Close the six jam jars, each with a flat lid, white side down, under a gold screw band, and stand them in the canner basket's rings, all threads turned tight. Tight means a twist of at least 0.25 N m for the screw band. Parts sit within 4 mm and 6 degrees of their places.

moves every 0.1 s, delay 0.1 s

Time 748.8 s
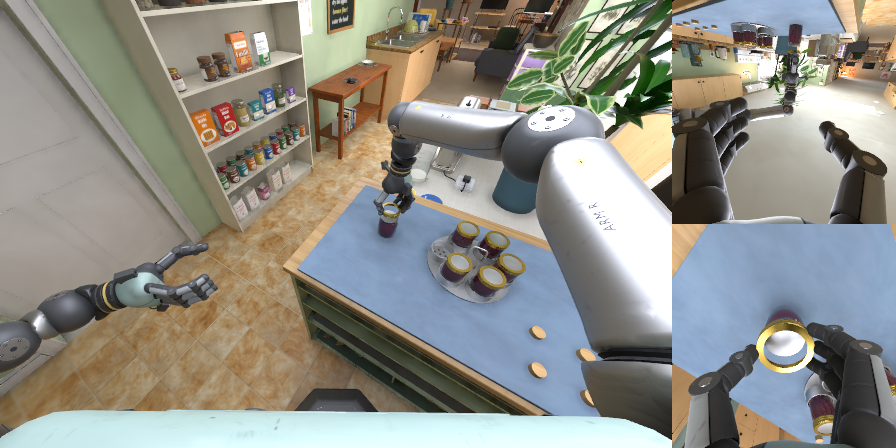C548 R550627386500600500592500539060t500462645i523534646m500540647r477533646e576534318 L432601316591500541459500591084t500551645i523451646m500450646r477450646e359549221

R501505496
R501510496
R501514498
R501514498
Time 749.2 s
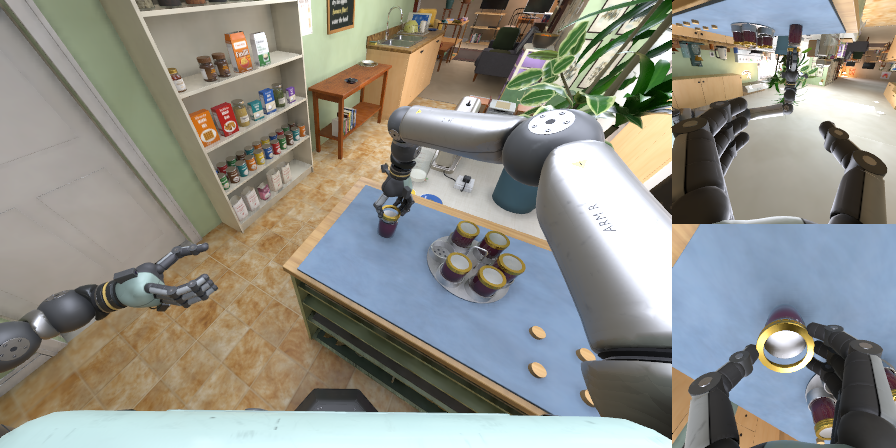C548 R550631385500600500592500539060t500462645i523534646m500540647r477533646e576537318 L432601316591500541459500591084t500551645i523451646m500450646r477450646e359549221

R501510498
R501505499500506500500t500524495i500488498m500482498r500490499
R501502499500517500500t500521496i500490499m500483498r500491499
R501502498500531500500t500519496i500491499m500484498r500493499
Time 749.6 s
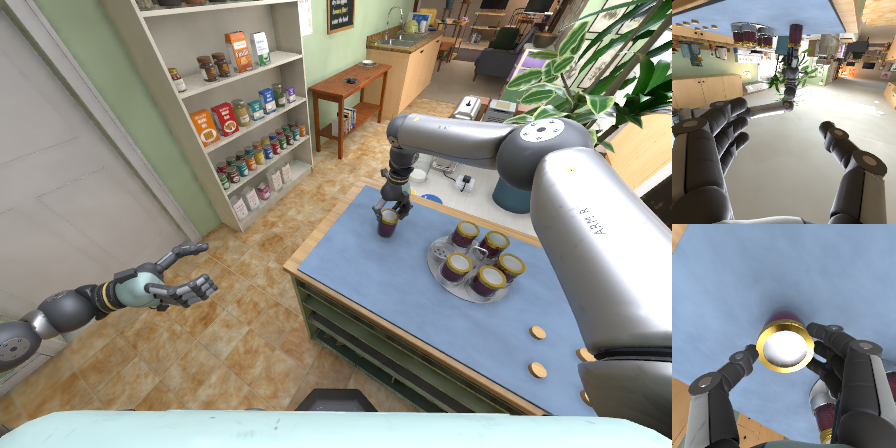C548 R550633386500600500596500528060t500462645i523534646m500540647r477533646e576539319 L432601316591500541459500591084t500551645i523451646m500450646r477450646e359549221

R502502498500545500500t500517497i500492499
R502502498500552500500m500485498r500493499e497509501
R502502498501555500500t500516497r500494499
R502502498501555500500i500493499m500486498e497503500
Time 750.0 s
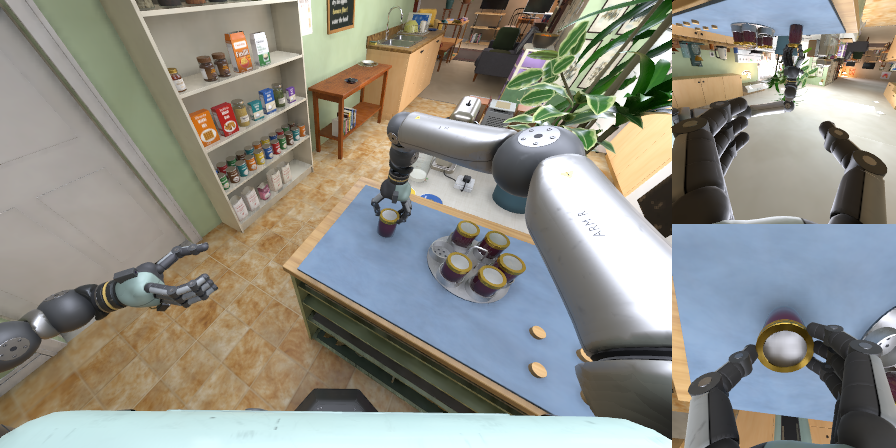C548 R550633386501600500591500458061t500461645i523534646m500540647r477533646e576542319 L432601316591500541459500591084t500551645i523451646m500450646r477450646e359549221

R503502498500556500500e496500501
R502502498500556500500
R501502498501556501500e498504501
R502502498501555500500e499500500 Le500499503
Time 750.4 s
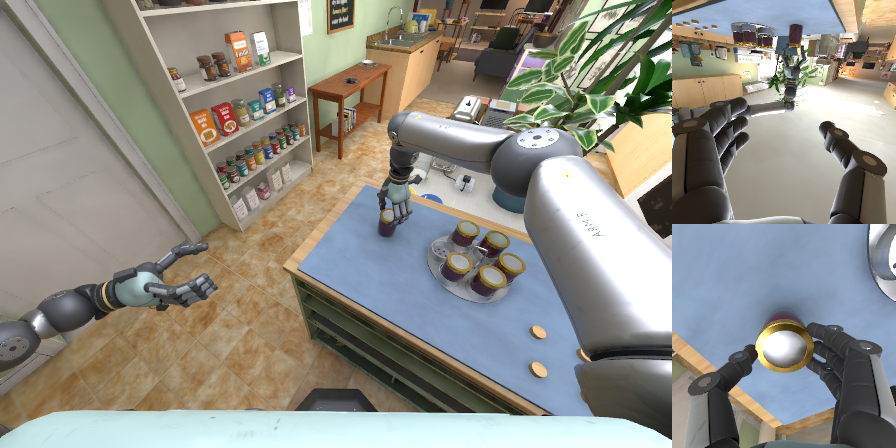C548 R551634386500600500532500405061t500461645i523534646m500540646r477533646e576543319 L432602316591500541459500591084t500551645i523451646m500450646r477450646e359550221

R502503498501555500500e499501500
R502502498501555500500e500503500
R502502498501555500500e498502500
R502502498501555500500e498501500
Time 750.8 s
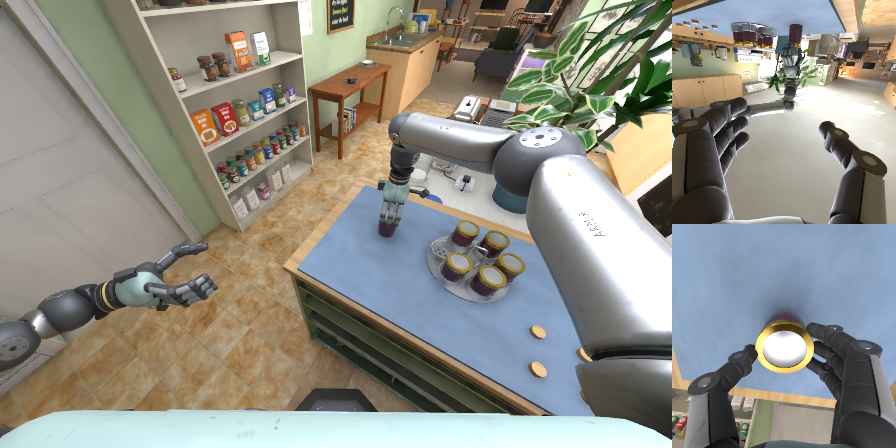C548 R551634386500600500453500412061t500461645i523533646m500539646r477533646e577542319 L432601316591500541459500591084t500551645i523451646m500450646r477450646e359549221

R502502498501556500500
R501502498501555500500e501504501
R501502497501556500500e499500500
R501502497501555500500t500509499i500497500m500493500r500497500e500501500
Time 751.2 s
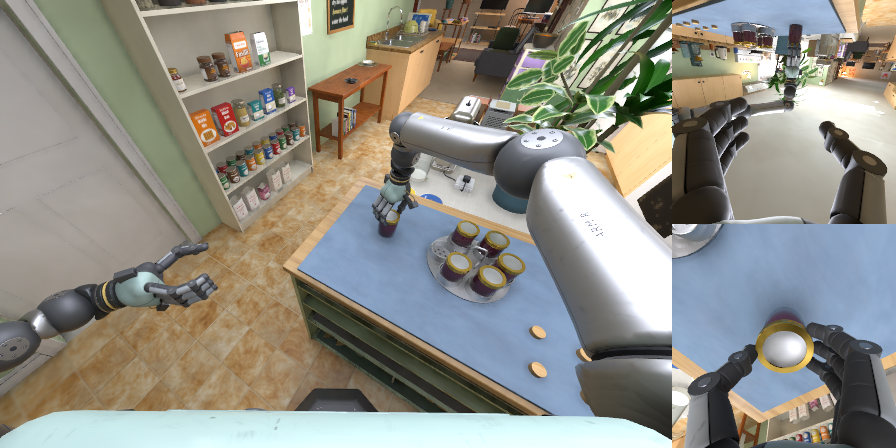C548 R551634386500600500403500474061t500461645i523533646m500539646r477533646e577542319 L432601316591500541459500591084t500551645i523451646m500450646r477450646e359549221

R501502498501555500500t500501500i500500501m500500501r500499500e498502500
R501502498501555500500t500501500i500499500m500499500e498501500
R500502498501555500500t500501500i500499500m500499500e497500500
R500502498500555500500i500499500m500499500r500500501
